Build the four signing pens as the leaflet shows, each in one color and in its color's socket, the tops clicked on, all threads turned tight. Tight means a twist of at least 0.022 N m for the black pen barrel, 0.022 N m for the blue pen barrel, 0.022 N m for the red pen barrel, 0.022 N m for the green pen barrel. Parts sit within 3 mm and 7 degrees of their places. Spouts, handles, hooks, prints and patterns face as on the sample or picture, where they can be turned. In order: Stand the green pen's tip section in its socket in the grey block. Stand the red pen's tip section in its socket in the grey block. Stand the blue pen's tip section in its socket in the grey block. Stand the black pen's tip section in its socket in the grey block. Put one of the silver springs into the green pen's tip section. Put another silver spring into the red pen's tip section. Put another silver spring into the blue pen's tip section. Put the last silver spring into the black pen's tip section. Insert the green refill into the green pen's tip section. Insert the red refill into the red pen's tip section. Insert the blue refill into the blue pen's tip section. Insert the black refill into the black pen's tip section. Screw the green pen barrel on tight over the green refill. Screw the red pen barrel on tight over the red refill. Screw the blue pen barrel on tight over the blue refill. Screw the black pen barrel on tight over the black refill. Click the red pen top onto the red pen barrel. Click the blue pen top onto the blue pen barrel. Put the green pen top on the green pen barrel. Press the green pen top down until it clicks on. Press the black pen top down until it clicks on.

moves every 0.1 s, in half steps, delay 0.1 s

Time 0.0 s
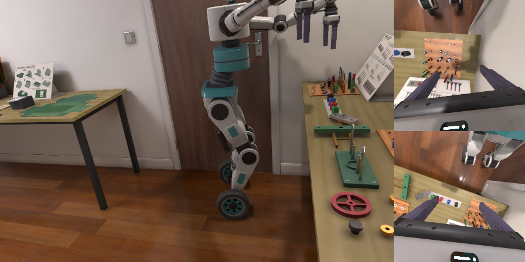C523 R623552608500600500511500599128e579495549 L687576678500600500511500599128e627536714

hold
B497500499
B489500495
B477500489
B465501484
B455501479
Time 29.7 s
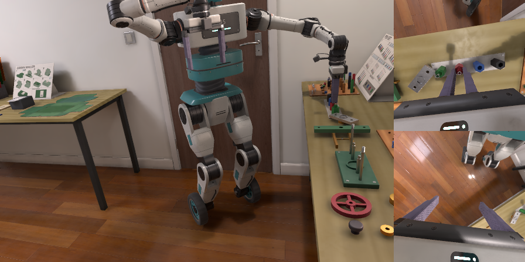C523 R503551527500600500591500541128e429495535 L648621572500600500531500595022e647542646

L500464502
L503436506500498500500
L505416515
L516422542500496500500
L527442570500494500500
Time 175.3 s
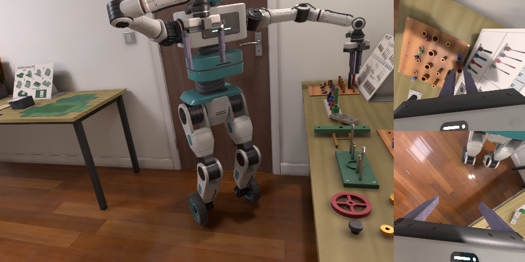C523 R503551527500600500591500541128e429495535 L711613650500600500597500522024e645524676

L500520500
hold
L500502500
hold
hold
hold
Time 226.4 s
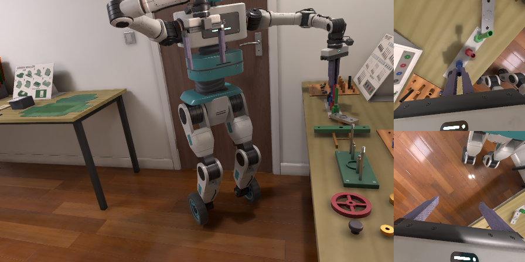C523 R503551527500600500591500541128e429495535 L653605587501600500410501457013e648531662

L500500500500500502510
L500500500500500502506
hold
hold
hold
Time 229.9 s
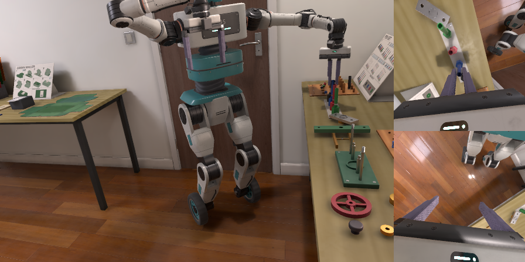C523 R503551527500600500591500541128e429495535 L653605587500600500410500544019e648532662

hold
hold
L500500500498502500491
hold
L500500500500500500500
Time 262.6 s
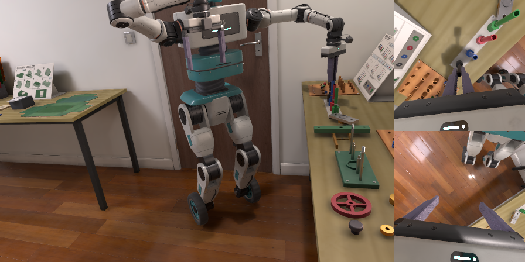C523 R503551527500600500591500541128e429495535 L658605602500600500414500448013e645525675

L498502500500500500506
hold
hold
hold
hold
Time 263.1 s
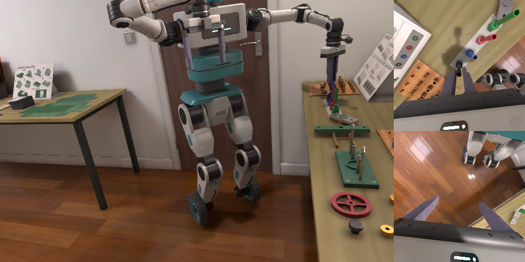C523 R503551527500600500591500541128e429495535 L658605603500600500414500448019e645525675

L502498500500476500500
L502498500500430500500
L500500500500400500500
L500500500500392500500
L500500500500390498500
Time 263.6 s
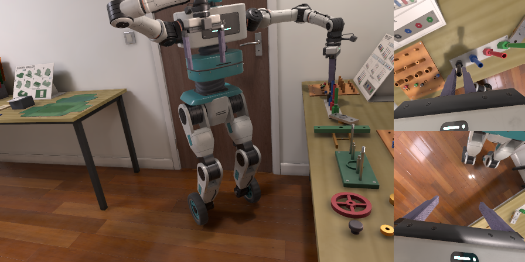C523 R503551527500600500591500541128e429495535 L658605603500600500463500407019e645524675

L500500500500390498500
L500500500500390500500
L500500500500390500500
L500500500500390500500
L500500500500390500500
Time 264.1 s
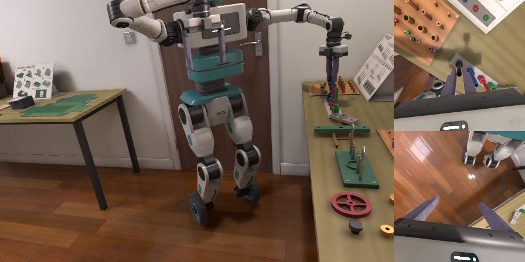C523 R503551527500600500591500541128e429495535 L658605602500600500553500415019e645524675

L500500500500390500500
L500500500500390500500
L500500500500390500500
L500500500500390500500
L500500500500390500500
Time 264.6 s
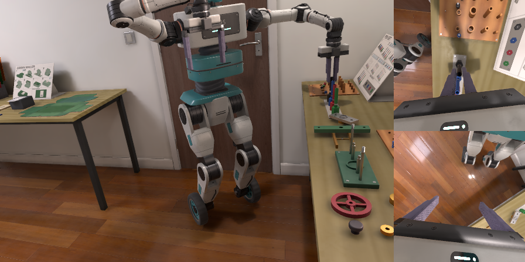C523 R503551527500600500591500541128e429495535 L658605603500600500600500503019e645524676

L500500500500390500500
L500500500500390502500
L498500500500390502500
L500500500500390500500
L500500500500390500500
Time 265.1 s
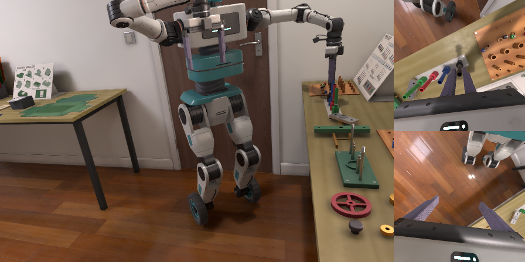C523 R503551527500600500591500541128e429495535 L658605603500600500538500592019e645524675

L500500500500390500500
L500500500500390500500
L500500500500390500500
L500500500500390500500
L500500500500390500500
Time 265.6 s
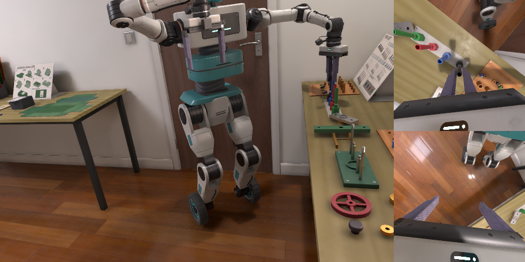C523 R503551527500600500591500541128e429495535 L658605603500600500440500580019e645524676

L500500500500390500500
L500500500500416500500
L500500500500460500500
hold
L500500500500498500500
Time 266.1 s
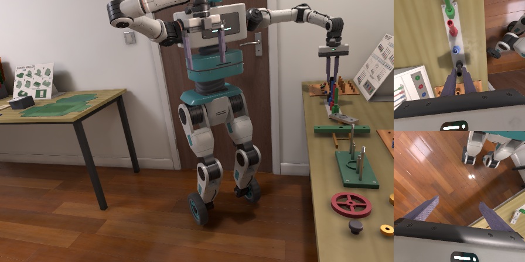C523 R503551527500600500591500541128e429495535 L658605603500600500405500532019e645524675

hold
hold
L500500500500502500491
hold
hold
hold
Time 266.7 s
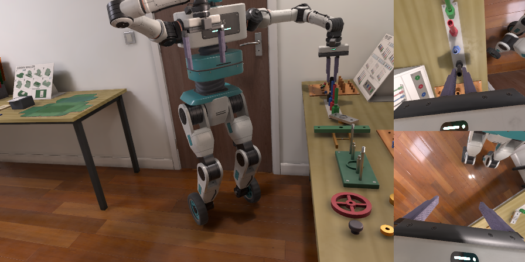C523 R503551527500600500591500541128e429495535 L658605603500600500405500532019e645524675

hold
hold
L500500500500524500500
L500500500500568500500
L500500500500600500500
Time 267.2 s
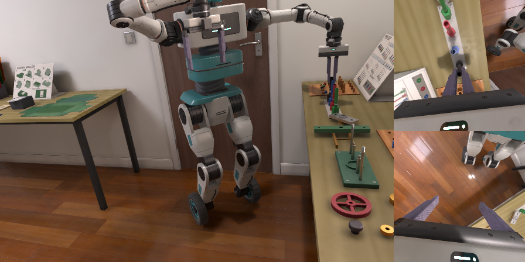C523 R503551527500600500591500541128e429495535 L658605603500600500411500546014e645524675

L500500500500608500500
L500500500500610500500
L500500498500610500500
L500500498500610500500
L500500500500610500500
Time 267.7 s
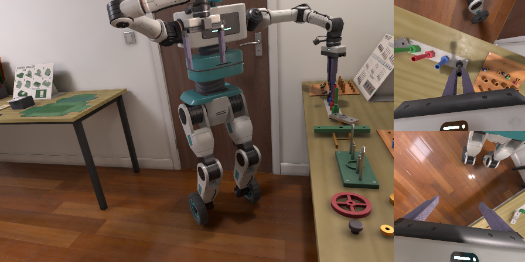C523 R503551527500600500591500541128e429495535 L658605603500600500493500600014e645525675

L500500500498610500500
L500500500498610500500
L500500498500610500500
L500500498500610500500
L500500498500610500500
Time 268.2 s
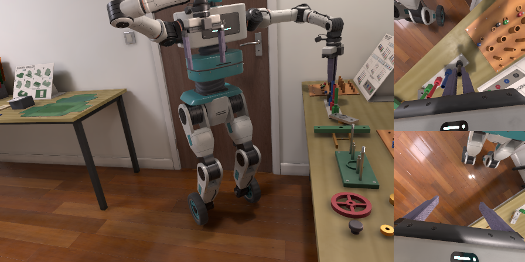C523 R503551527500600500591500541128e429495535 L658605603500600500582500557014e645524675

L500500498498610500500
L500500498498610500500
L500500500500610500500
L500500500500610500500
L500500500500610500500
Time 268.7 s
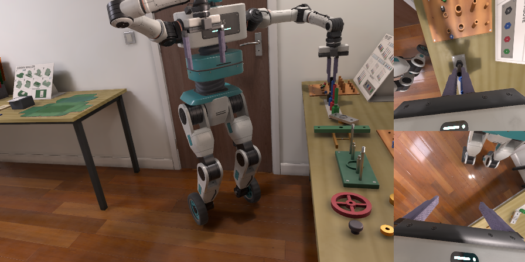C523 R503551527500600500591500541128e429495535 L658605603500600500591500458014e645525675

L500500500500610500500
L500500500500610502500
L500500500500610502500
L500500500498610500500
L500500500498610500500
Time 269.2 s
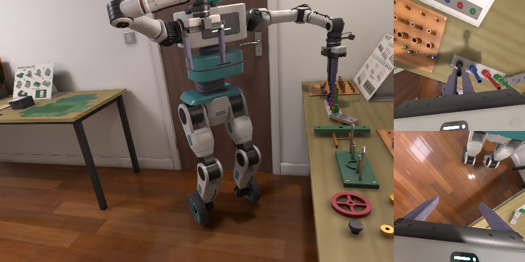C523 R503551527500600500591500541128e429495535 L658605603500600500499500400014e645525675

L500500500500610500500
L500500498500610500500
L500500498500610500500
L500500500498586500500
L500500500498542500500
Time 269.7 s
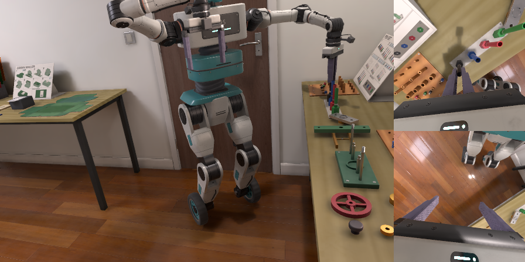C523 R503551527500600500591500541128e429495535 L658605603500600500417501445014e645525675

hold
hold
L500500498500500500510
L500500498500500500505
hold
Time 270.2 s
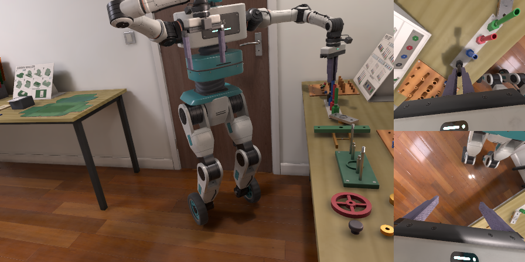C523 R503551527500600500591500541128e429495535 L658605603500600500414501449014e645525675

hold
hold
hold
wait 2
L500500502500492500500
L500500502500454500500
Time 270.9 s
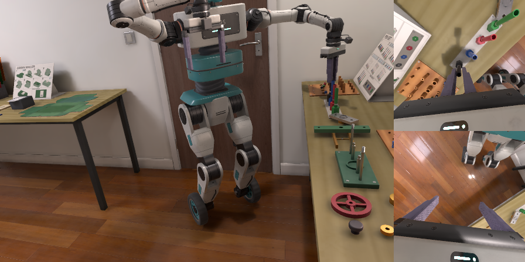C523 R503551527500600500591500541128e429495535 L658605602500600500416500447019e645525675

L500500500500412500500
L500500500500394500500
L500500500500390500500
L500500500500390500500
L500500500500390500500
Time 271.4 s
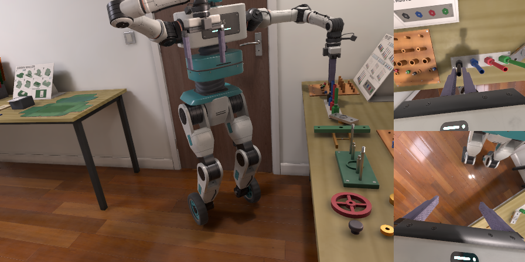C523 R503551527500600500591500541128e429495535 L658605603500600500483500401019e645525675

L502500500500390500500
L502500500500390500500
L500500500502390500500
L498500500502390500500
L500500500500390500500
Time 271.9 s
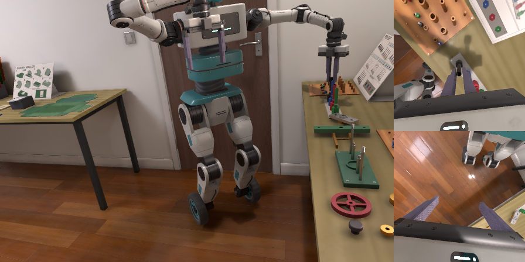C523 R503551527500600500591500541128e429495535 L658605602500600500583500444019e645525675

L500500502500390500500
L500500500500390500500
L500500500500390500500
L500500500500390500500
L500500500500390500500
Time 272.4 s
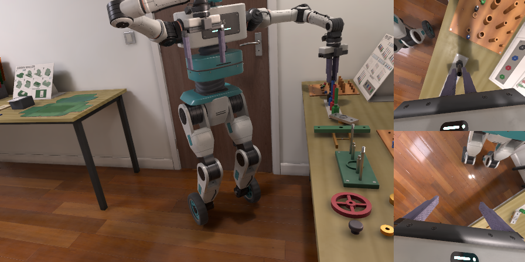C523 R503551527500600500591500541128e429495535 L658605603500600500594500534019e645525676

L500500500500390500500
L500500500502390500500
L500500500500390500500
L500500500500390500500
L500500500500390500500
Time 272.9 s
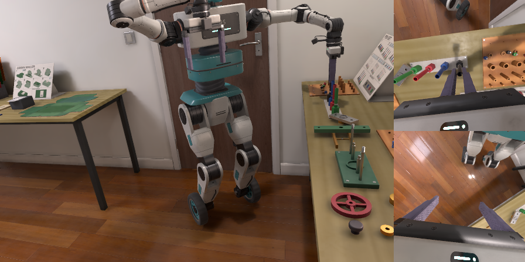C523 R503551527500600500591500541128e429495535 L658605603500600500508500600019e645525676

L500502500500390500500
L500500500500390500500
L500500500500390500500
L500500500500390500500
L500500500500398500500
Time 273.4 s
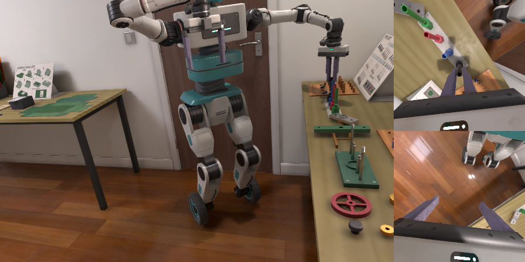C523 R503551527500600500591500541128e429495535 L658606603500600500425500566019e645525675

L500500500500436500500
hold
hold
L500500498500500500500
hold
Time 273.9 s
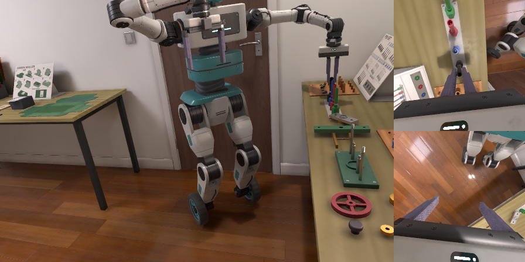C523 R503551527500600500591500541128e429495535 L658606603500600500405500533019e645525675

hold
L500500500500500500492
hold
hold
hold
L500500500500508500500
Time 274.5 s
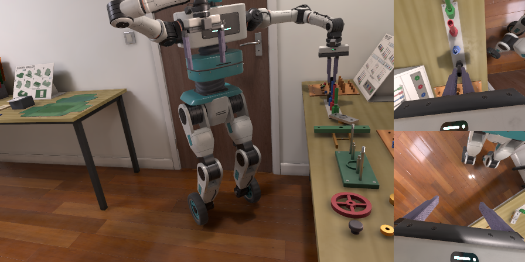C523 R503551527500600500591500541128e429495535 L658606602500600500405500532014e645526675

L500500500500546500500
L500500500500588500497
L500500500498606500500
L500500500498610500500
L500500500500610500500
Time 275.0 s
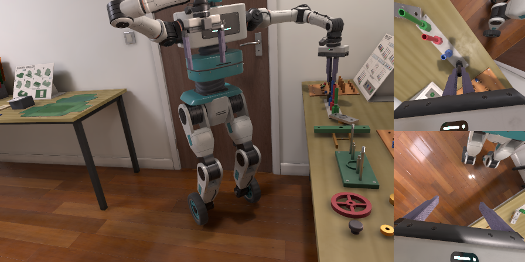C523 R503551527500600500591500541128e429495535 L658606603500600500453500588014e645525676

L500500500500610500500
L500500500500610500500
L500500500500610500500
L500500498500610500500
L500500498498610500500
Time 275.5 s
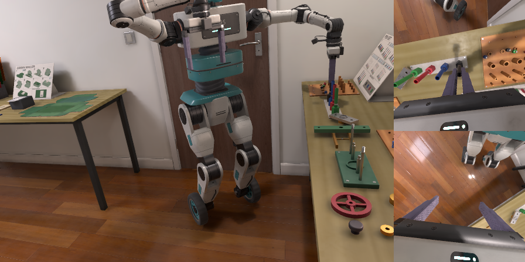C523 R503551527500600500591500541128e429495535 L658606603500600500544500590014e645525675

L500500498498610500500
L500500498498610500500
L500500498500610500500
L500500498498610500500
L500500498498610502500
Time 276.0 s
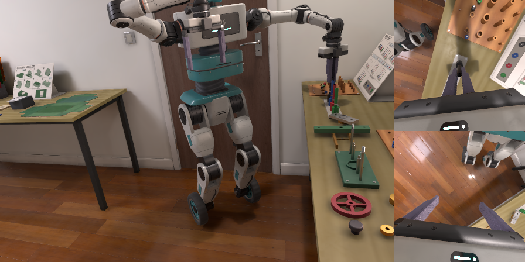C523 R503551527500600500591500541128e429495535 L658606603500600501600500508014e645526675

L500500498498610502500
L500500498498610500500
L500500498498610500500
L500500498498610500500
L500500498500610500500
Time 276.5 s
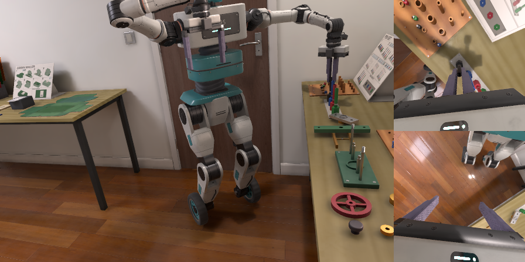C523 R503551527500600500591500541128e429495535 L658606603500600500557500418014e645526675

L500500500500610500500
L500500500498610502500
L500500500498608502500
L498500500500608500500
L498500500500610500500
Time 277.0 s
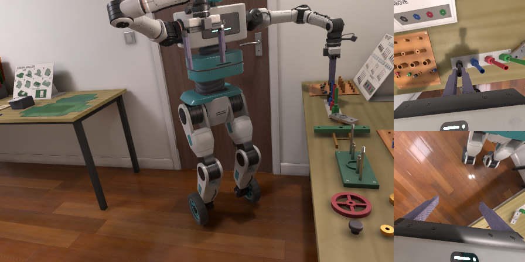C523 R503551527500600500591500541128e429495535 L658606603500600500450501413014e645526675

L500500500500604502500
L500500500500564502500
L500500500498522500500
hold
L500500500500500500500
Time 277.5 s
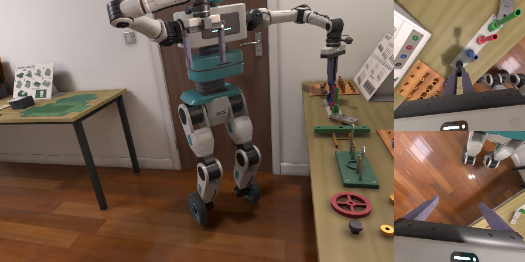C523 R503551527500600500591500541128e429495535 L658606603500600500415500448014e645525675

hold
hold
L500500500500500500510
L500500500500500500505
hold
hold
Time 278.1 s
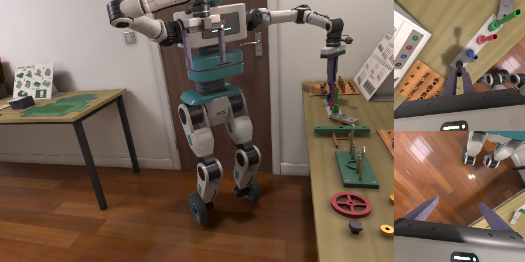C523 R503551527500600500591500541128e429495535 L658606603500600500414500448024e645526675

hold
hold
L500500500500492500500
L500500500500454500500
L500500500500412500500
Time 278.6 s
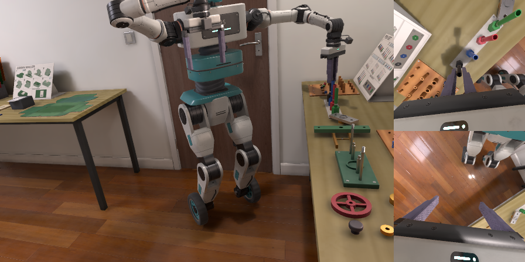C523 R503551527500600500591500541128e429495535 L658606603500600500418500442019e645526675

L500500500500394500500
L500500500500390500500
L500500500500390500500
L500500500500390500500
L500500500500390500500
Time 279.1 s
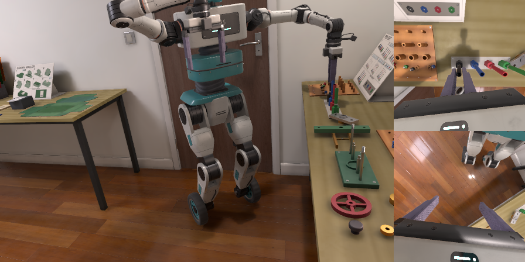C523 R503551527500600500591500541128e429495535 L658606603500600500504500400019e645525675

L500498500500390500500
L500498500502390500500
L500500500502390500500
L500500498500390500500
L500500500500390500500
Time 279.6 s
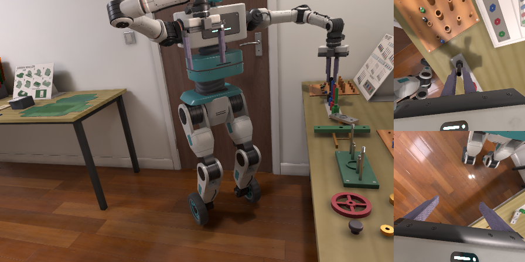C523 R503551527500600500591500541128e429495535 L658606603500600500583500444019e645526675

L500500500500390500500
L500500500500390500500
L500500500500390500500
L500500502502390500500
L500500500502390500500
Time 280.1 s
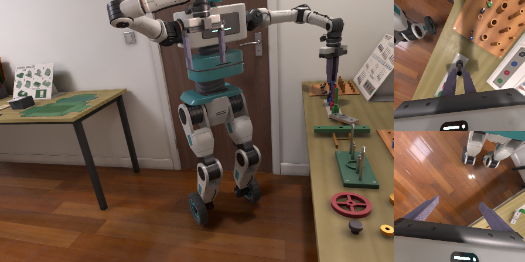C523 R503551527500600500591500541128e429495535 L658606602500600499590500544019e645525676

L500502500500390500500
L500500500500390500500
L498500500500390500500
L500500498500390500500
L500500500500390500500
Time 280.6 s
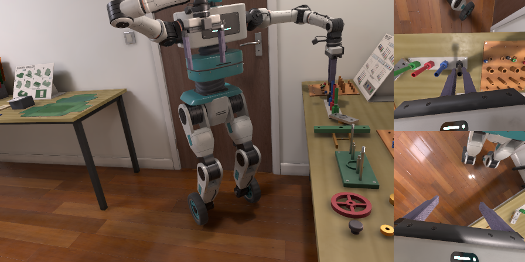C523 R503551527500600500591500541128e429495535 L658606603500600500498500600019e645526675

L500500500500390500500
L500500500500390498500
L500500500500390498500
L500500500500398500500
L500500500500436500500
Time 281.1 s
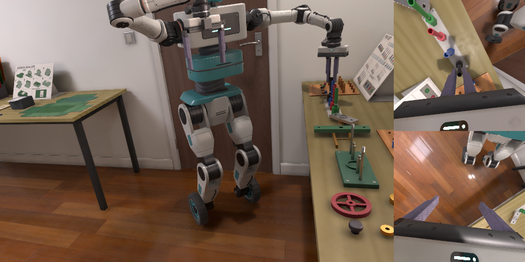C523 R503551527500600500591500541128e429495535 L658606603501600500418500557019e645526675

L500500500500478500500
hold
hold
L500500500500500500492
hold
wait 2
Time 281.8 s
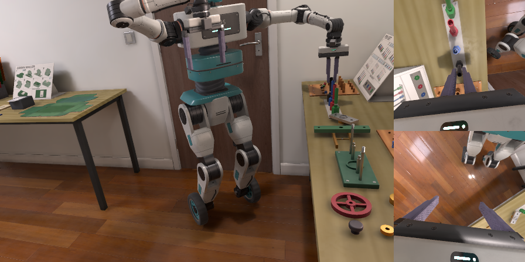C523 R503551527500600500591500541128e429495535 L658606603500600500405500532019e645526675

hold
hold
L500500500500524500500
L500500500500566500500
L500500500500596500500
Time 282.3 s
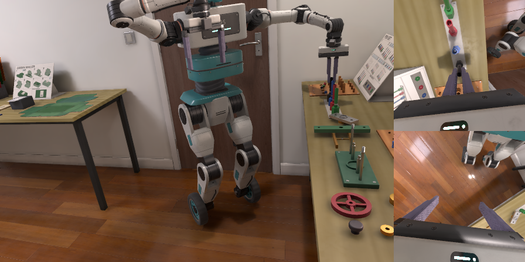C523 R503551527500600500591500541128e429495535 L658606603500600500408500539014e645526675

L500500500500606500500
L500500500500606502500
L500500500500606502500
L500500500500606500500
L500500500498606500500
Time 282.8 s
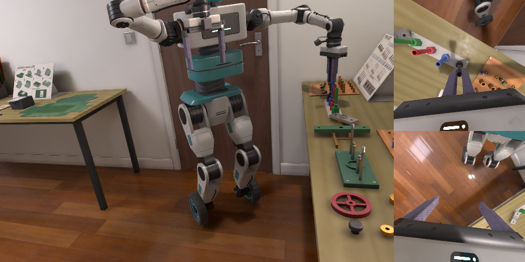C523 R503551527500600500591500541128e429495535 L658606603500600500489500599014e645526675

L500500500500606500500
L500500498500608500500
L500500498500608500500
L500500498498606500500
L500500498498606500500
